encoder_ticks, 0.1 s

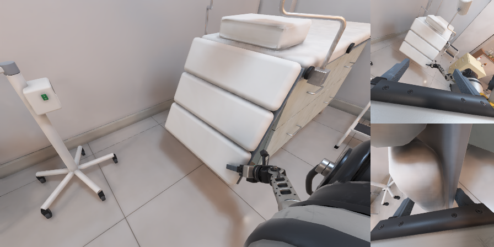R joints 0 21 49 47 -99 47 -66, 357 -569 337, 81 -5 -58, -34 -85 -40, 84. L joints 76 36 -15 107 -70 88 14, 384 107 1023, 17 -92 -37, -91 -28 29, 110. Torso joints 122. Camera 107 -55 1007, 61 -49 -62, -63 -78 0
2043,2288,2608,2580,921,2583,1299,84,2909,2461,1878,3262,1256,3055,2206,110,122

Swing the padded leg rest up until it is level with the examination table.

2039,2280,2605,2596,914,2574,1314,75,2908,2462,1880,3263,1257,3055,2205,110,122
